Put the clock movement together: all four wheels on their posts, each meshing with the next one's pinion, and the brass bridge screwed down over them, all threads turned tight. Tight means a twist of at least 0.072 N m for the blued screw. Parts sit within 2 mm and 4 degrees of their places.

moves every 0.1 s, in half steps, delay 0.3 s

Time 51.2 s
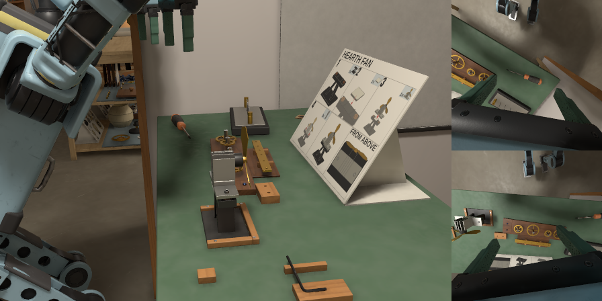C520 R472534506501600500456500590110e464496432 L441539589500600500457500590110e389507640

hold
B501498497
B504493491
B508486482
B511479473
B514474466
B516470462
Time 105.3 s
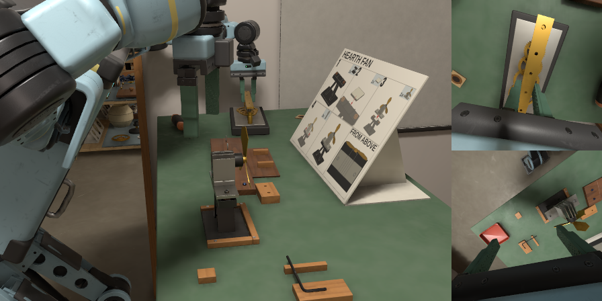C520 R490550413500600500520500598110e449521353 L514591614500600501400500498022e438538626

L498504499
L498506499
L500506500
L500504500
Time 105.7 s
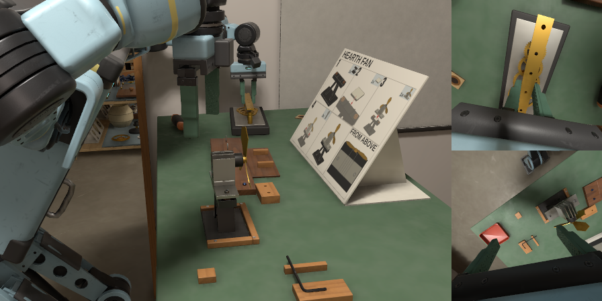C520 R490550413500600500520500598110e449521353 L514593614500600500400500498022e438539626

L500504500
hold
hold
L500500500
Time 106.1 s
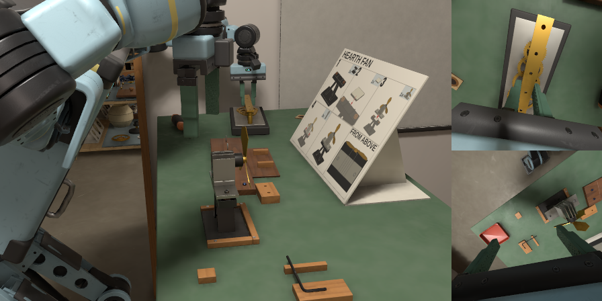C520 R490550413500600500520500598110e449521353 L514594614500600500400500498022e438540626

hold
hold
L500502500499500502512
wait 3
L500492500
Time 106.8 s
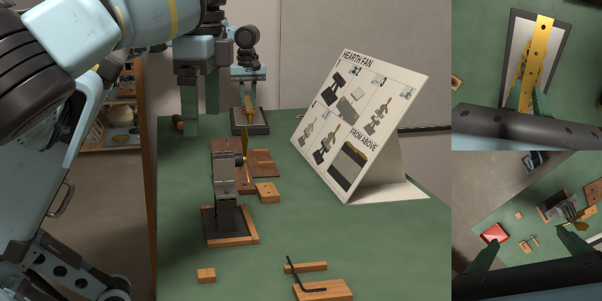C520 R490550413500600500520500598110e449521353 L514595614500600500400500498033e438540626

L500478500
L500470500
L500472500
L500482500
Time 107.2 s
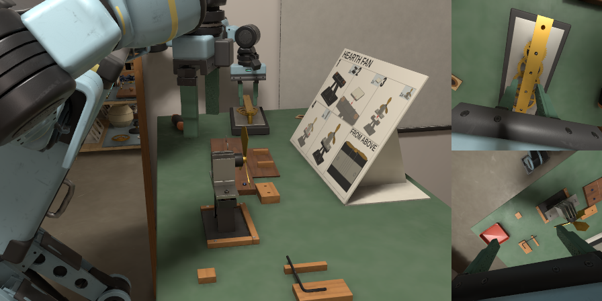C520 R490550413500600500520500598110e449521353 L514592614500600499400500498034e438539626

L500492500
hold
hold
L499496483501500498488
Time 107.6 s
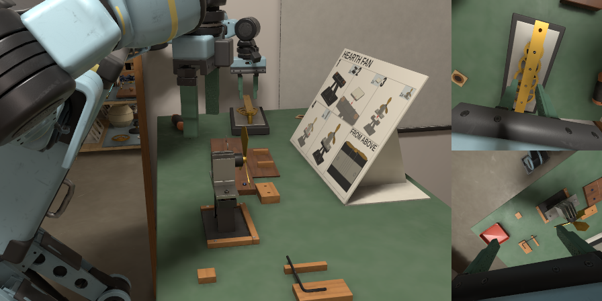C520 R490550413500600500520500598110e449521353 L514588614500600499400500498034e438538626

L495494464501504498500
L490494438500522500500
L489496419499544502500e508492494
L487498406500560500500e518490489
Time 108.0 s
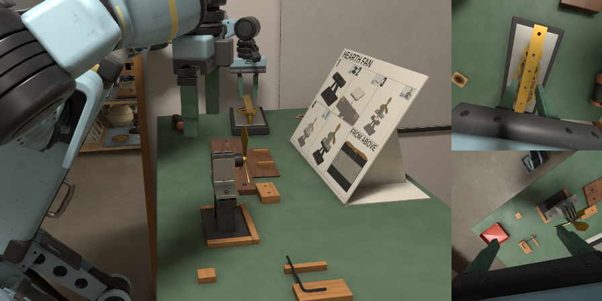C520 R490550413500600500520500598110e449521353 L514588610500600500400500499034e438538626

L485498399500566500500e523492486
L483500395499568502500e530490481
L484500393497568500500e533488478
L486500395498568499500
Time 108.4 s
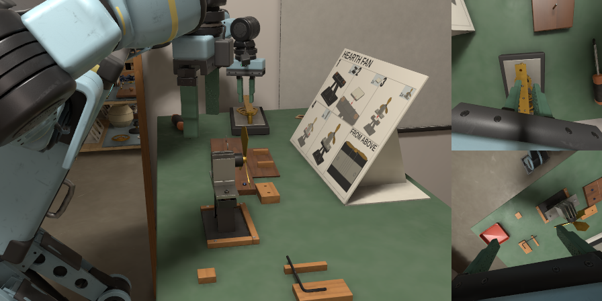C520 R490550413500600500520500598110e449521353 L511587590500600500408500539022e442536624

L485500396500568500500
L483500395500568500500
L483500395500568500500
L485500396499568502500e551490451
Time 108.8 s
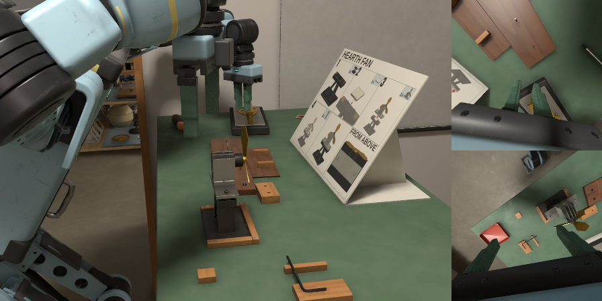C520 R490550413500600500520500598110e449521353 L508587567501600500440500580022e450534618

L485500396499568502500e550486446
L485500396498568499500
L485500396498568499500
L485500396500568500500
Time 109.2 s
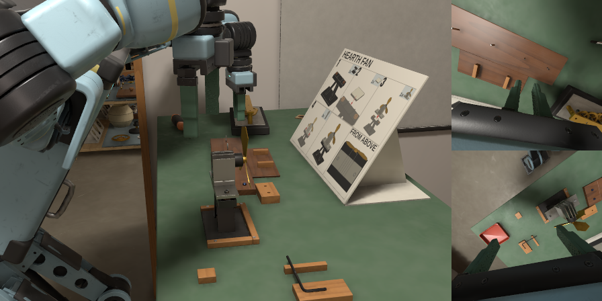C520 R490550413500600500520500598110e449521353 L506587546500600500482500598022e459533610

L486498395500568500500
L486500395498568499500e543496418
L485502396498568499500e537494415
L485502399500568500500
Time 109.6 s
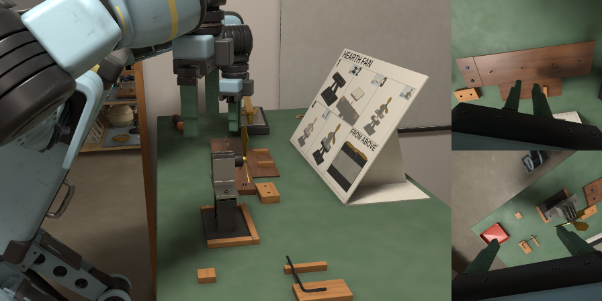C520 R490550413500600500520500598110e449521353 L503587520500600500541500591022e473532591

L485510399500566500500
L487526409498552499500
L489542424498536499500
L492552451500518500500
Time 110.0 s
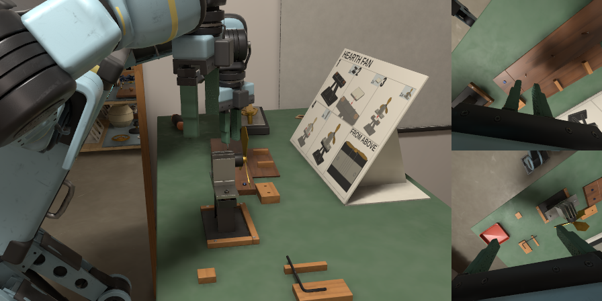C520 R490550413500600500520500598110e449521353 L500588497500600501581500559022e482533572

L497554476e507524474
L499542492497500500500e502514494
L498528499e502514501
L499514502
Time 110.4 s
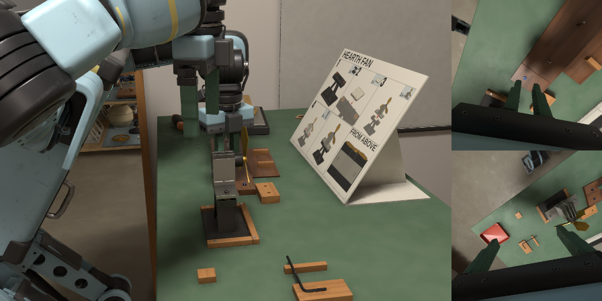C520 R490550413500600500520500598110e449521353 L498598486500600501589500545022e485539561

hold
hold
hold
L500502500
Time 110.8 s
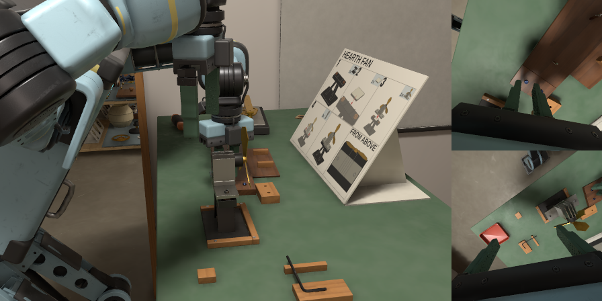C520 R490550413500600500520500598110e449521353 L498602485500600500589500545022e485541561

L498506499
L497510500
L497512500
L500512500
L500510500
L500510500
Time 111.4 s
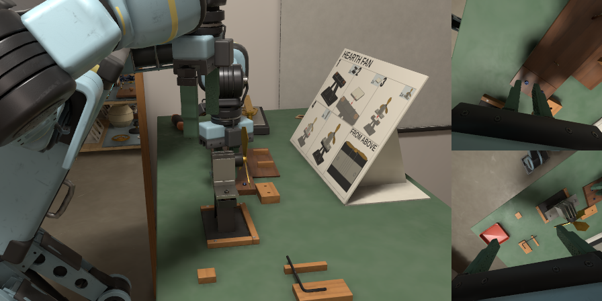C520 R490550413500600500520500598110e449521353 L498604485500600500589500545022e485542561

L500508500
L500506500
L500506500
L500506500
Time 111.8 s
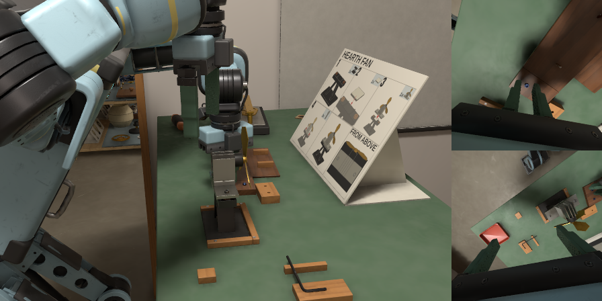C520 R490550413500600500520500598110e449521353 L498606485500600500589500545022e485543561

L500504500
L500504500
L500506500
L500500500
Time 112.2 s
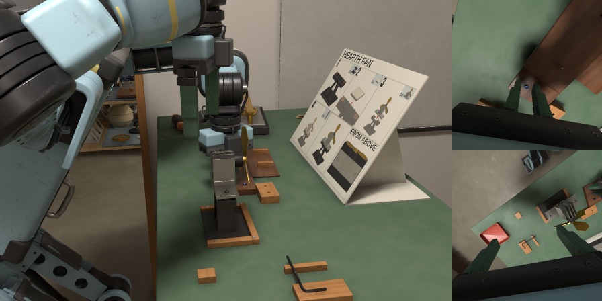C520 R490550413500600500520500598110e449521353 L498607485500600500589500545022e485544561

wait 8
L500500500500500500478
hold
hold
hold
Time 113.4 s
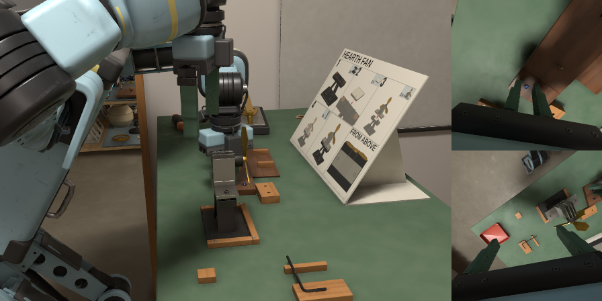C520 R490550413500600500520500598110e449521353 L498607485500600500589500545022e485544561

hold
hold
L500484500
L500464500
L502440504
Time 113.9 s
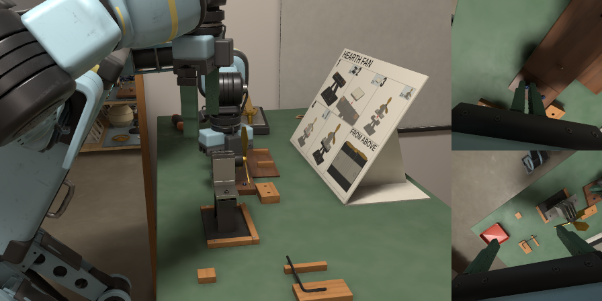C520 R490550413500600500520500598110e449521353 L498607485500600500589500545008e485544561

L504424511
L506420529500490500500
L509428550502476501500e485454545
L513448567502456501500
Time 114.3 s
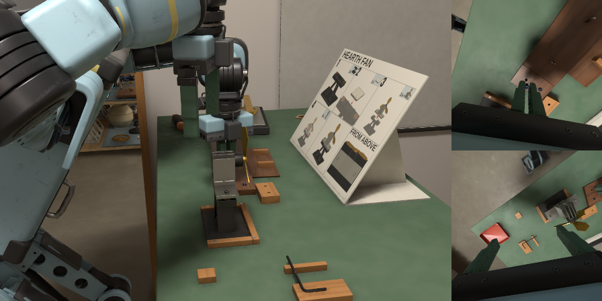C520 R490550413500600500520500598110e449521353 L498595486500600499589500545008e484538563

L515468577502440501500
L515486583502432501500
L515496583500430500500
L514500584500430500500e469490569
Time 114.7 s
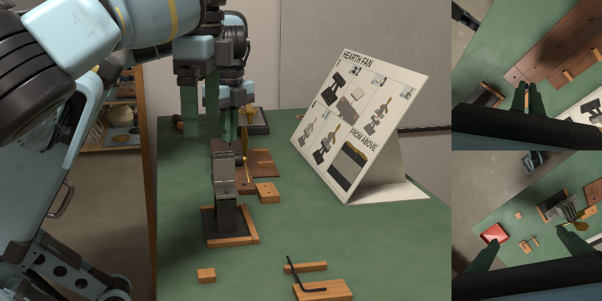C520 R490550413500600500520500598110e449521353 L500583500500600500571500570008e480531575

L514500584502430501500
L515500583502430501500
L515500583502430501500
L517500584500430500500
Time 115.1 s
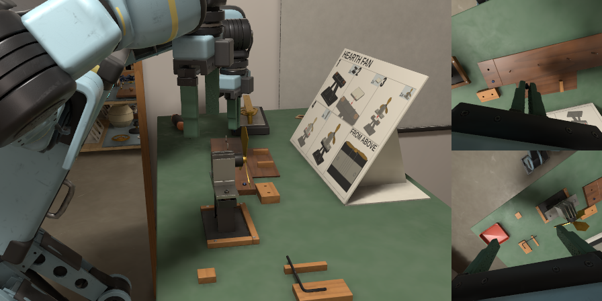C520 R490550413500600500520500598110e449521353 L503582519500600500525500597008e473529590

L516500585500430500500e460498555
L514500584502430501500e461496548
L515500583502430501500e462500544
L515500583502430501500e462502541
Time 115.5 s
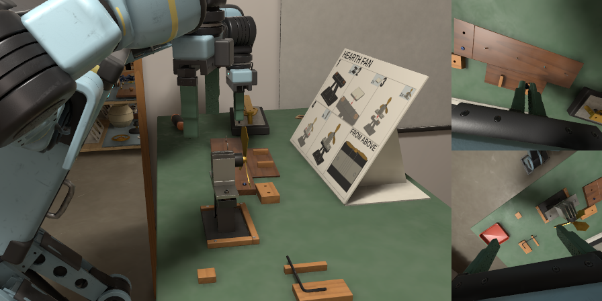C520 R490550413500600500520500598110e449521353 L506583538500600500471500596008e465530603

L517498584501430498500e461500538
L516500585501432498500e461500535
L514500584500432500500
L515500583500430500500
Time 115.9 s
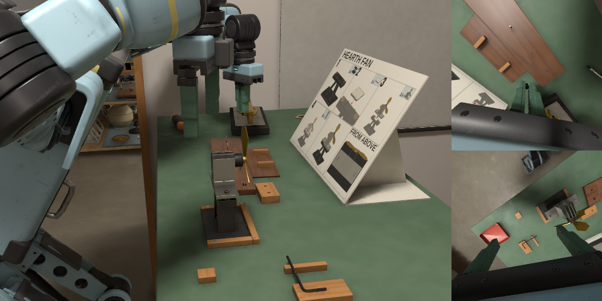C520 R490550413500600500520500598110e449521353 L509582556500600500426500567008e456530612

L518500582503430500500
L515502580502434501500
L512504574500440500500
L512508566501460498500
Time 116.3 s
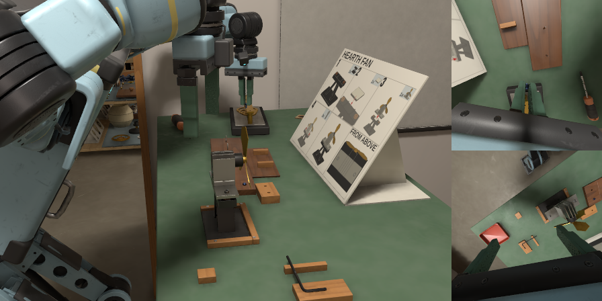C520 R490550413500600500520500598110e449521353 L512582575500600500402500520008e449531618

L509512553501482498500e486502509
L506516532500494500500
L502518513
L500514503
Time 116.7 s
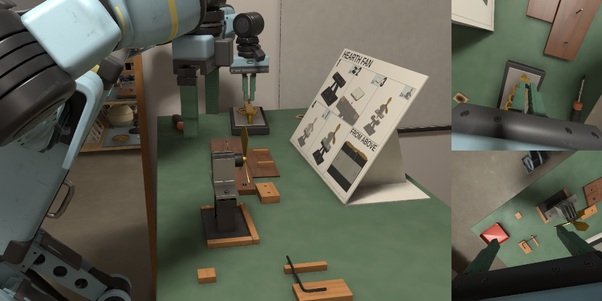C520 R490550413500600500520500598110e449521353 L514584589500600500401500489008e444533621

hold
hold
L500500497
L501504496
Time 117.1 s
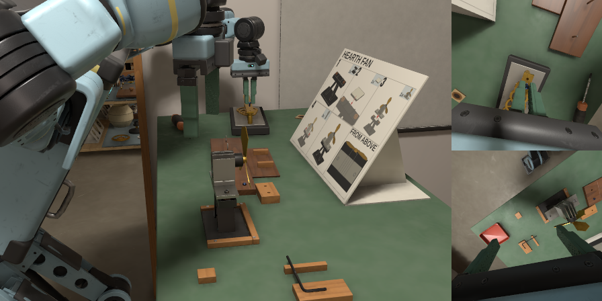C520 R490550413500600500520500598110e449521353 L515587591500600500401500488008e444534622

L501508493
L501508493
L500508494
L500506497
L501506498
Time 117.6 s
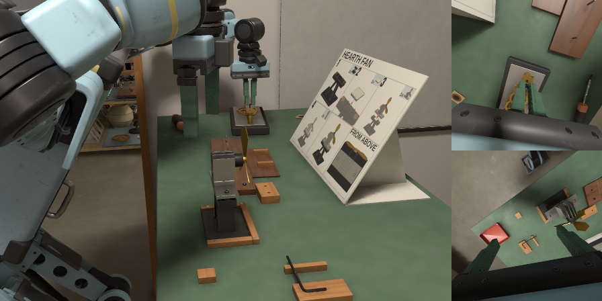C520 R490550413500600500520500598110e449521353 L515588590500600500401500488008e445534621

L501506498
L500506500
L500506500
L500506500
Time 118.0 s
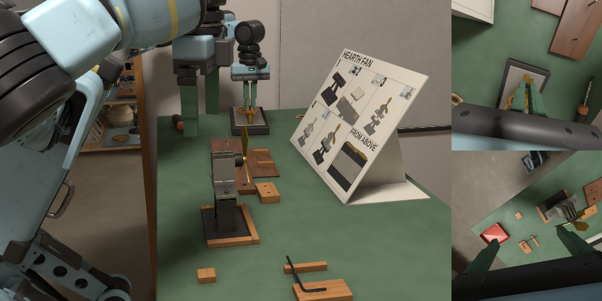C520 R490550413500600500520500598110e449521353 L515589589500600500401500488008e445535621

L500506500
L500506500
L500504500
L500504500
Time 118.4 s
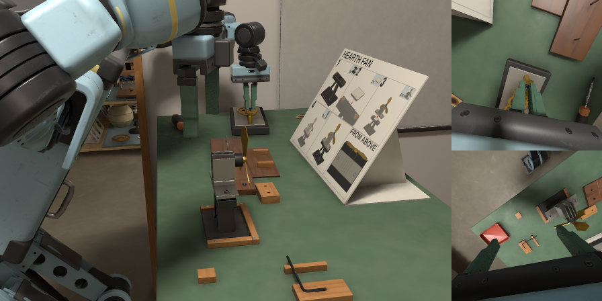C520 R490550413500600500520500598110e449521353 L515591589500600500401500488008e445535621

hold
L500500500
hold
hold
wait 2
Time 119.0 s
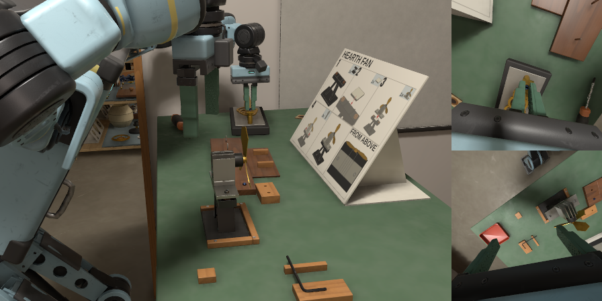C520 R490550413500600500520500598110e449521353 L515591589500600500401500488008e445535622

hold
L500502500500544500500
L500502500500588500500
L500502500500602500500e499504502
L502502501500602500500
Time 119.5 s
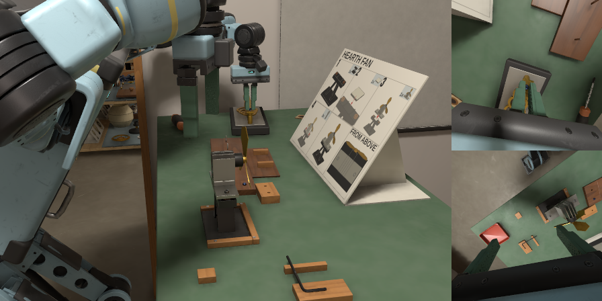C520 R490550413500600500520500598110e449521353 L515591589500600500400500493007e445536622

L502502501500602500500
L503502500501602498500e500502500
L503502500501604498500
L503502500500604500500
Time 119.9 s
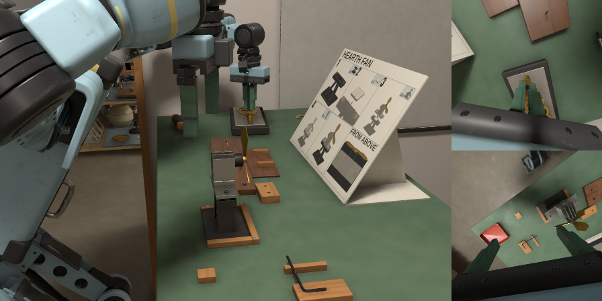C520 R489550413500600500520500598110e449521353 L514591589500600500417500556007e445537622

L503502500500604500500e500502500
L504502498500604500500
L504502498500602500500
L504502498498602499500e499504502
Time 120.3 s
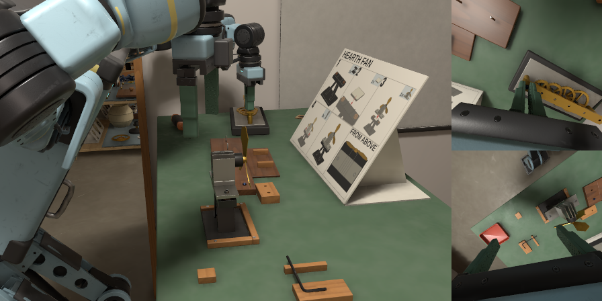C520 R489550413500600500520500598110e449521353 L514591590500600501491499600007e445538622

L503502497498604499500
L503502497498604499500
L504502495500604500500e500504500
L504500495500604500500
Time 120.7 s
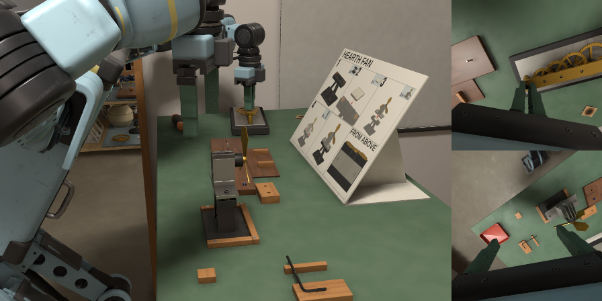C520 R489550413500600500520500598110e449521353 L514591590500600500564500577007e445539622

L502502494498604499500e500500500
L501502496498604499500
L501502496500604500500
L501502496500602500500
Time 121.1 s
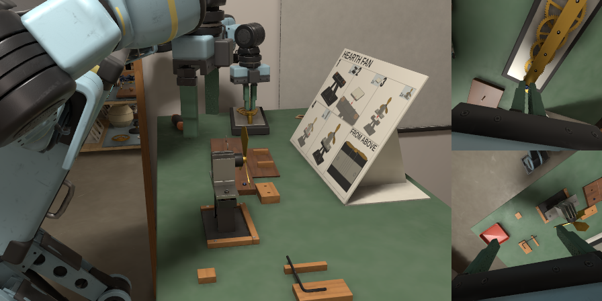C520 R490550413500600500520500598110e449521353 L515591590500600501600500508007e445539622

L500502494499602502500e501502498
L500502494499604502500
L500502494500604500500
L498500496500604500500e501500498
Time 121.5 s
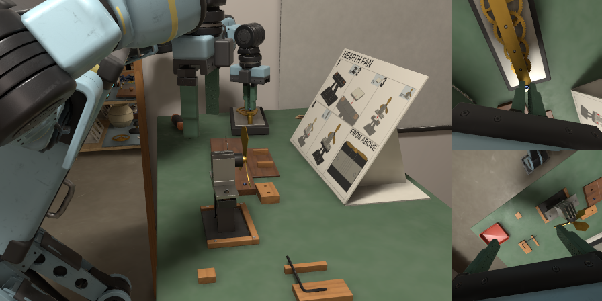C520 R490550413500600500520500598110e449521353 L515591590500600501582500443007e445541622

L498502496499604502500
L498502496499596502500
L498502496499560502500
hold
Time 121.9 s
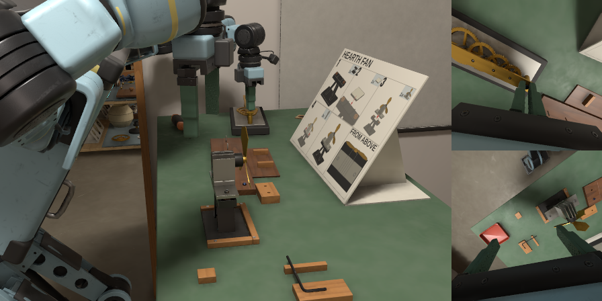C520 R490550413500600500520500598110e449521353 L515591590501600501518501402007e445541622

L498500499
L498500499500500500500
hold
L498502499500500500511
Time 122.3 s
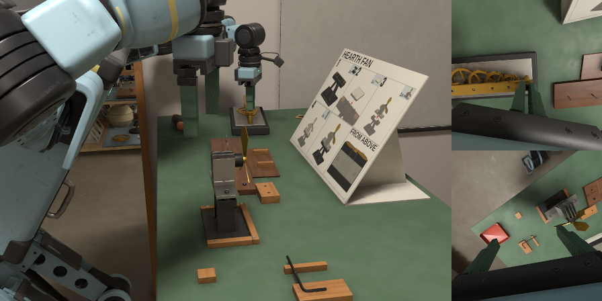C520 R490550413500600500520500598110e449521353 L515591590500600501472501404007e445542622

hold
L498502499
hold
hold
hold
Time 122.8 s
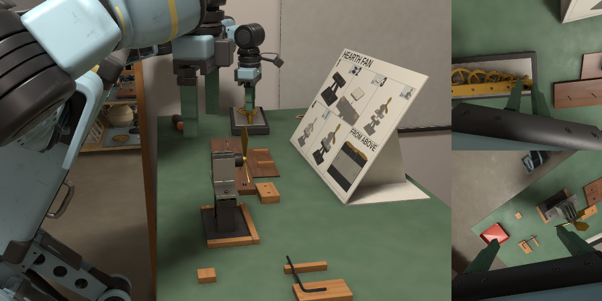C520 R490550413500600500520500598110e449521353 L515591589500600501472501404018e445542622

L500498500500454500500e500492500
L500500500499408502500
L500500500500394500500
Re499502502 L500502500500392500500e500494500
L500498500498392499500
L500498500500392500500
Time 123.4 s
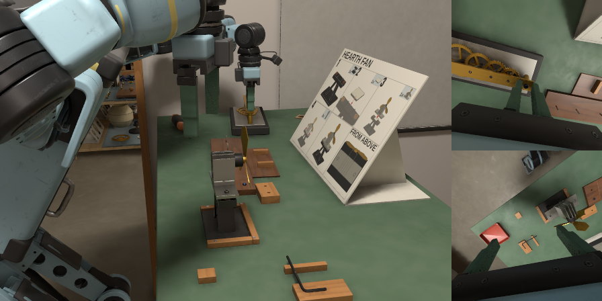C520 R490550413500600500520500598110e449521353 L515591589500600501525501403018e445541622

L500500500500392500500e497494500
L500502500500392500500
L499500502500392500500
L500500500500392500500e501496498
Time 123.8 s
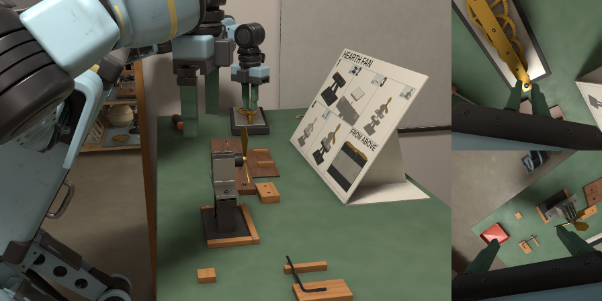C520 R490550413500600500520500598110e449521353 L515591589500600500588500453018e445540622

L500500500500392500500
L500500500500392500500
L499502502500392500500e497494500
L502500501498392499500
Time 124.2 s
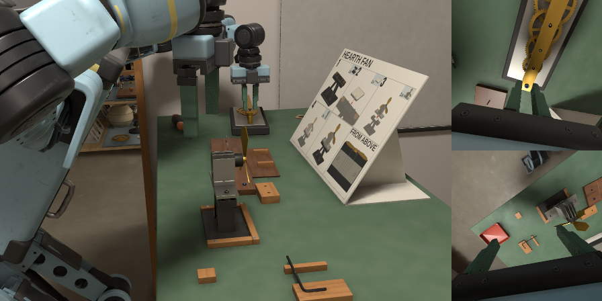C520 R490550413500600500520500598110e449521353 L515591589500600501597500523018e445539622

L500498500498392499500
L500500500499392502500e497494500
L500500500499392502500
L500500500500392500500
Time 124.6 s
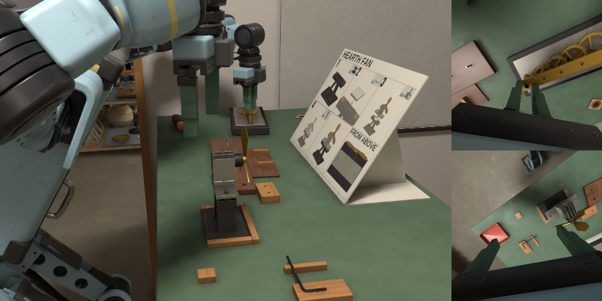C520 R490550413500600500520500598110e449521353 L515591590501600501540499592018e445539622

L500500500500392500500e497492500
L500500500500392500500
L502500501500392500500
L499502502500392500500e496498502
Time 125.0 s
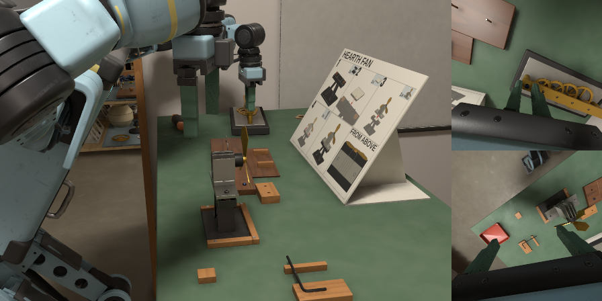C520 R490550413500600500520500598110e449521353 L515591590500600500460500592018e445537622

L499500502500392500500
L500498500500392500500e497494500
L500500500498392499500
L500500500500392500500e497494500
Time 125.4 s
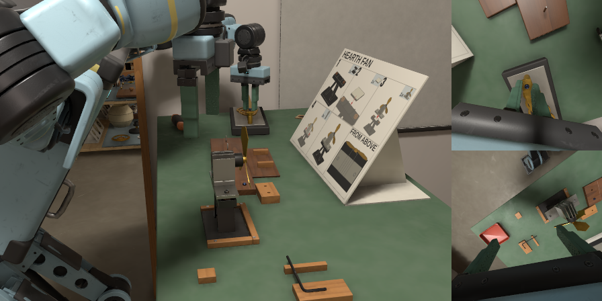C520 R490550413500600500520500598110e449521353 L515591590500600501406500533018e445537622

L500500500500392500500
L501500498500400500500
L500500500500438500500e497492500
L500500500500478500500
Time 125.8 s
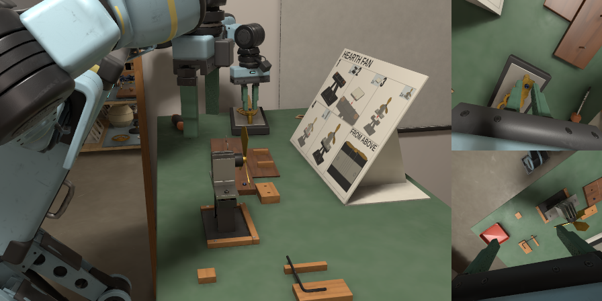C520 R490550413500600500520500598110e449521353 L515591590500600500412500453018e445536622

hold
hold
L500500500500502500481
hold
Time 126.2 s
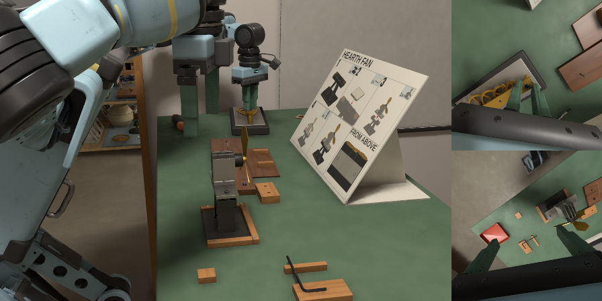C520 R490550413500600500520500598110e449521353 L515591590500600500428500430018e445535621

hold
hold
L502500501500506500500
L502500501500544500500
